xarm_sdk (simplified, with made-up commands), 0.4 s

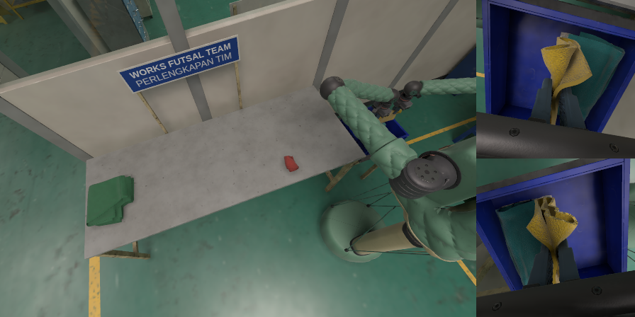R 589 -345 928, -4 0 -100, -100 1 4, 9. L 587 -190 929, -4 0 -100, 100 -1 -4, 11. Base. Camera 0 905 2160, 46 -8 -88, -33 -94 -9
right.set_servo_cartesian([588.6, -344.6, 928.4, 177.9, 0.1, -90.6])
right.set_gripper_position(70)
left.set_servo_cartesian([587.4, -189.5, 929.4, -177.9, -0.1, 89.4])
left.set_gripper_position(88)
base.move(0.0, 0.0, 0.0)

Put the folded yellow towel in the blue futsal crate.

right.set_servo_cartesian([585.7, -344.5, 893.8, 176.9, 0.3, -90.6])
right.set_gripper_position(38)
left.set_servo_cartesian([585.6, -188.7, 893.9, -176.8, -0.2, 89.7])
left.set_gripper_position(54)
base.move(-0.1, 0.0, 0.0)
